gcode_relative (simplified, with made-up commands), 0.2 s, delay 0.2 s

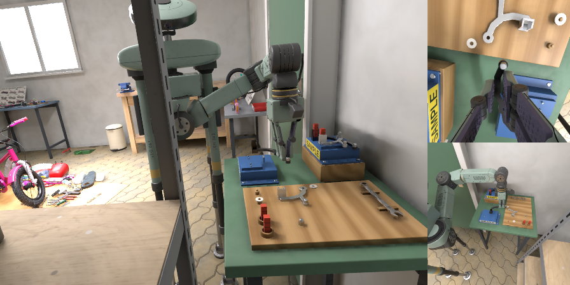R 552 300 921, 1 0 -100, 2 -100 0, 12. Base. Camera 1189 61 1177, -95 7 -31, 10 99 -9

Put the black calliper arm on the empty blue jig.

G91 G1 X-12.0 Y-5.4 Z-10.6 A0.0 B0.0 C0.0 S6.7
